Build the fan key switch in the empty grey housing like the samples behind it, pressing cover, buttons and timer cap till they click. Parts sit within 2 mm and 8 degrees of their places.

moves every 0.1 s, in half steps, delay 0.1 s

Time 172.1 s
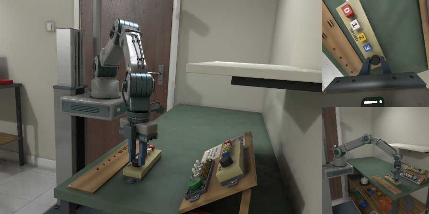C512 R487581426502600501579499439033e464483502

hold
hold
R500494500
R500484500
R500478500
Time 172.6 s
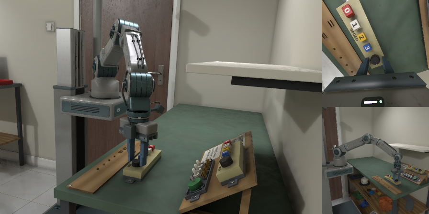C512 R487581426502600501579499439039e464483502

R501480503497500501500
R502488501
R502494501
hold
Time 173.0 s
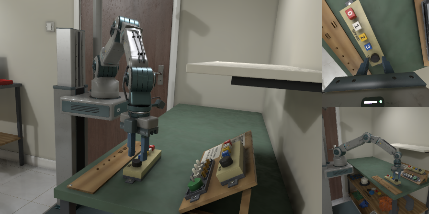C512 R487577426501600500579499439039e464481503

hold
R500500500500500500461
hold
hold
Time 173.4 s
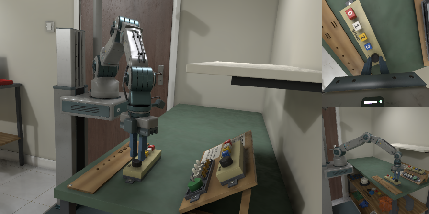C512 R487577426501600500579499439006e464480503

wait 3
R500502500
R498506499
R498514499
R500520500
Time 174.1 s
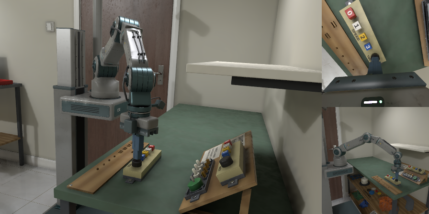C512 R487578426501600500579499439000e464481502

R501522503
R501522503
R499526502
R500526500
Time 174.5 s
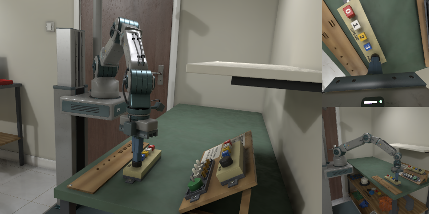C512 R487579426501600499579498439000e464482502

R500528500
hold
R501522503
R501510503
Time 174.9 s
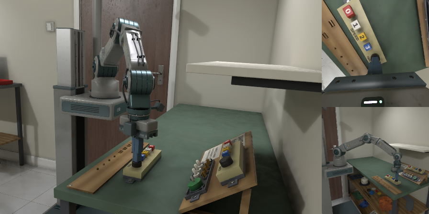C512 R487579426501600499579498439000e464482502

R501500503
R501492503
R499488502
R500490500
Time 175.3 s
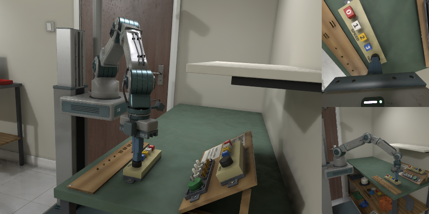C512 R487579426501600500579499439000e464482502

hold
hold
R500500500
R500498500500500500540
R500488500500500500540
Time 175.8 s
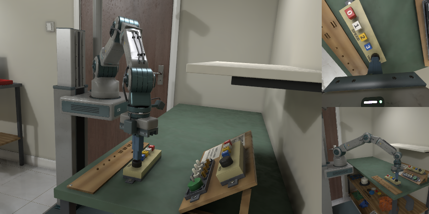C512 R487578426501600500579499439000e464481503

R499470502500500500540
R497440505500500500537
R496416512
R493398523
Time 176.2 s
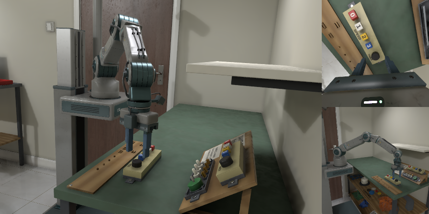C512 R487572427501600500579499439070e463477504

R488394537
R480404553e488416559
R474424568
R473454574
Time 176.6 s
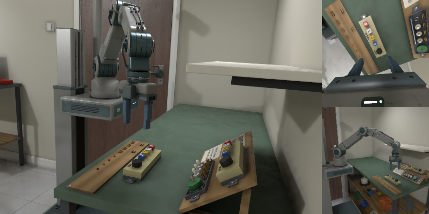C512 R484552433501600499579499439071e460462513

R476482569
R483506547
R492514525
R498512508
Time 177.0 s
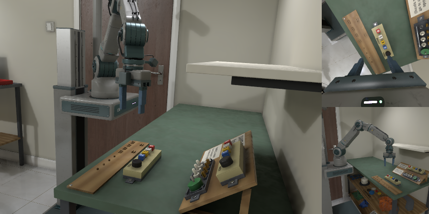C512 R479547447501600499579499439071e457450524

hold
hold
hold
hold
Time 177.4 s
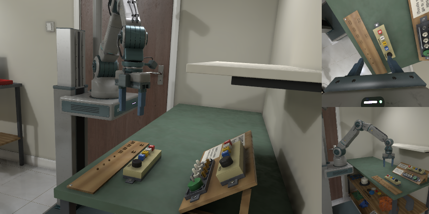C512 R479548447501600500579499439071e457450524

hold
hold
hold
hold
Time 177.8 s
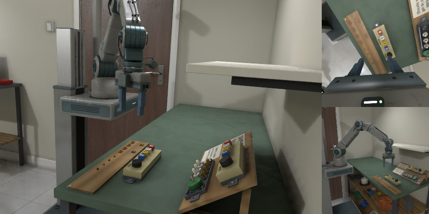C512 R479548447501600500579499439071e457450524

hold
hold
hold
hold
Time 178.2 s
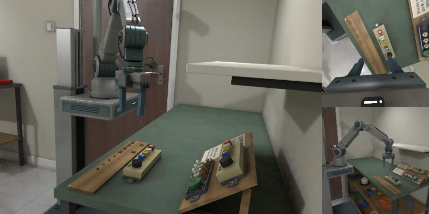C512 R479548447501600500579499439071e457450524

done
